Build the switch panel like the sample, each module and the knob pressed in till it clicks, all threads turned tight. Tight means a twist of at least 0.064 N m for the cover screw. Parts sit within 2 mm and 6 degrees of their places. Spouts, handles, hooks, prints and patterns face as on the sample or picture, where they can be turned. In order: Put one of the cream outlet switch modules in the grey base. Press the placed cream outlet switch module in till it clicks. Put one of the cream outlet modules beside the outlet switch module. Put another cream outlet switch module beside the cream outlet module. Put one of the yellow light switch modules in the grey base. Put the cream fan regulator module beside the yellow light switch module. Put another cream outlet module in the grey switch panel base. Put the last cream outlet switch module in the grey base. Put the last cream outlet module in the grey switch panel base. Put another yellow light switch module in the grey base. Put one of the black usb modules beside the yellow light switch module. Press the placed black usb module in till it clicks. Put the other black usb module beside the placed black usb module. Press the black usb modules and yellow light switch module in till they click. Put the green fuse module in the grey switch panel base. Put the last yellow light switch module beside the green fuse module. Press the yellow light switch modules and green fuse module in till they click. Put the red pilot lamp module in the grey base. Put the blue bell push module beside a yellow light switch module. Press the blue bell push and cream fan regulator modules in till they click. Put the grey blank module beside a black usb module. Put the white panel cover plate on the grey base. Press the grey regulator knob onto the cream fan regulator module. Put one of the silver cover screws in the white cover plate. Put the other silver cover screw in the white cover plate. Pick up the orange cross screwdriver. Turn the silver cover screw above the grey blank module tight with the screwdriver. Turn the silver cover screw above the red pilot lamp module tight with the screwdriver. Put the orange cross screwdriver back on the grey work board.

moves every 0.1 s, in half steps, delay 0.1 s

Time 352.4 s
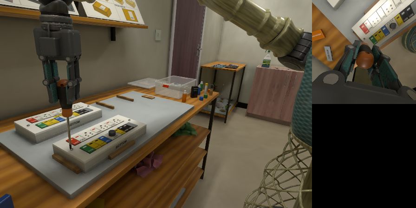C520 R447532357499600499600501494029e530449441

R502510501503516499500
hold
hold
R499500502
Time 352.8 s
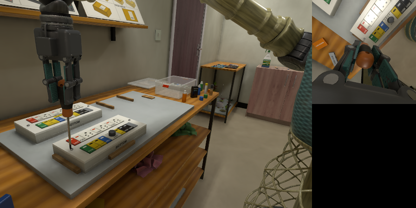C520 R447532357499600500598501482029e531447439

R500490500
R499484496
R499484491500496500500
R500492494500472500500
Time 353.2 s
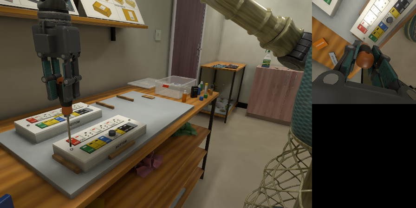C520 R447530357500600500598500482029e531447439

R501500498500444500500e496506505
R500500500498418499500
R501498498500400500500
R500500500500394500500
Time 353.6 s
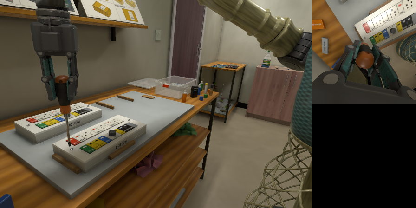C520 R446529356500600500595500531029e530448440

R500500500500394500500
R502500501501394498500
R502500501500396500500
R500500500500396500500
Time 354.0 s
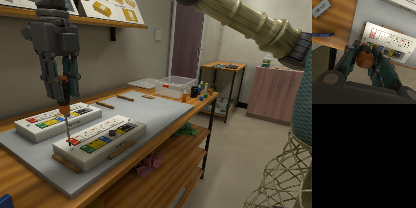C520 R447529356500600500544500590029e528454443

R500500500500396500500
R501500498500398500500
R503500499501398498500
R500500500501398498500
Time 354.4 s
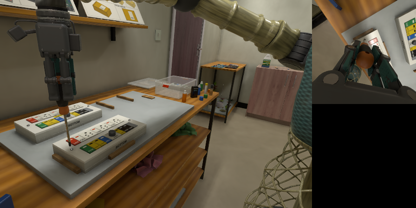C520 R447529356500600500468500595029e526459446

R500500500498396499500
R500500500498398499500
R500498500500398500500
R501498498500398500500
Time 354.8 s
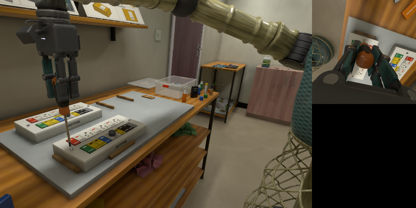C520 R446529356500600500410500545029e524464448

R503500499500396500500
R502500501500396500500
R500500500500396500500
R501500498501398498500
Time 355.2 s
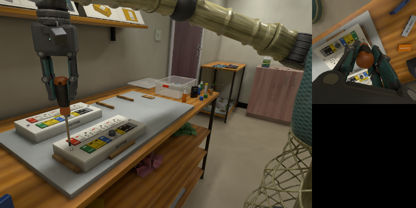C520 R446529356500600500405500468029e523467450

R501500498501398498500
R501498498500398500500
R502498501500398500500
R502500501500398500500
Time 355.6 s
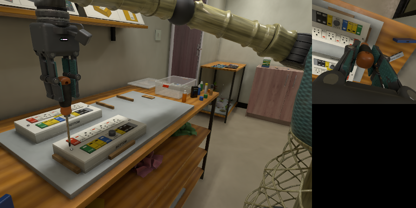C520 R446529356500600500455500411029e522471450

R500500500498396499500
R500500500500398500500
R500498500500412500500
R501498498500430500500
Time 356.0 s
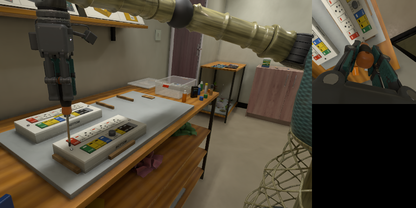C520 R446529356500600500530500404029e521474451

R500500500500460500500
hold
hold
R503498499500500500500
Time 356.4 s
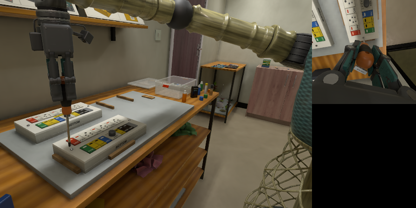C520 R446529356500600500552500415029e521475451

R502500501
R502506505
R502512507
R502516505
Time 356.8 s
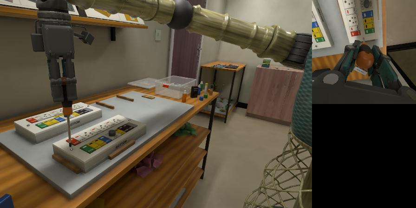C520 R447530357500600500552500415029e521475452

R501516503500506500500
R500510500500534500500
R501506498500566500500e502486494
R501506498500588500500e508462490
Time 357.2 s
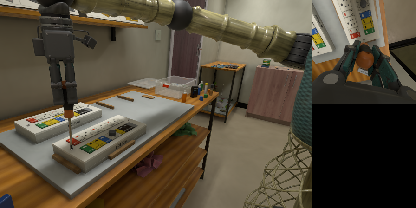C520 R447532357500600500536500407029e521476453

R501506498500600500500
R501506498502604501500
R500506500501604498500
R498506499500604500500
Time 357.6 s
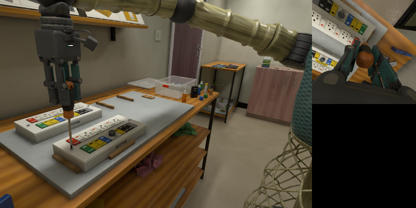C520 R447532357499600500463500407029e522469451

R500506500500604500500
R501504498502604501500
R500504500500604500500
R500504500500604500500
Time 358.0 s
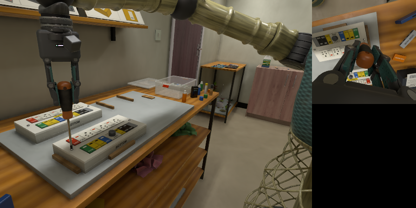C520 R447532357499600500408499460029e523466450

R500504500500604500500e506476487
R501504498503604499500
R501504498503604499500
R501504498500602500500
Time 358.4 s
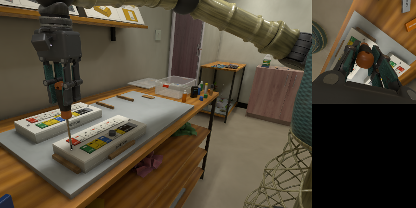C520 R447532357500600500407500536029e525461448

R502504501500604500500
R501504498500604500500
R501504498501604498500
R501504498501606498500
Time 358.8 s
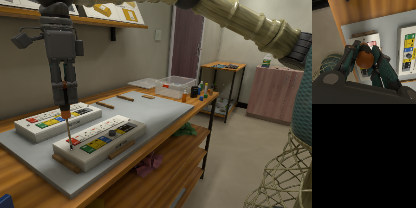C520 R447532357499600500459500591029e526457446

R501504498500608500500
R501504498500610500500e512472479
R501504498500612500500
R501504498500610500500
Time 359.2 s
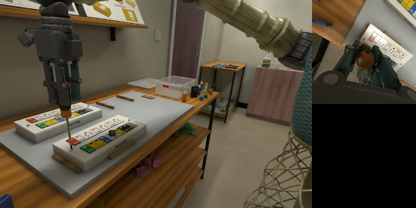C520 R447532358499600500536500593029e529451443

R501504498500600500500e506488487
R501504498500582500500
R501504498498548499500
hold
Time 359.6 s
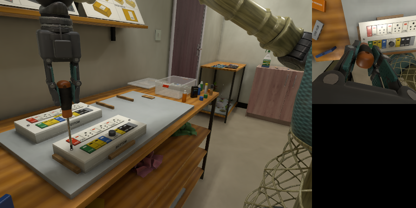C520 R447532357499600501585500553029e530448439

hold
R501504498499500497500
R501502498499494497500
R501496498498494499500
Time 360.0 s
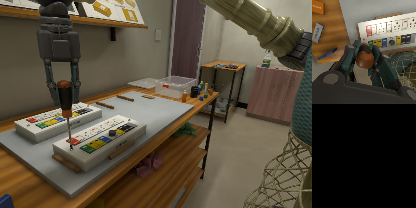C520 R447532357499600501585500552029e531447439

R500490500498494499500
R500488500498480499500
R500492500498460499500
R501496498500440500500
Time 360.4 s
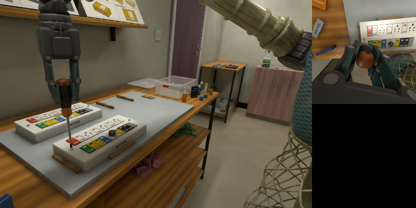C520 R447531357500600500578500562029e530448440

R500498500500426500500
R501496498500420500500
R500498500500422500500
R500498500500434500500
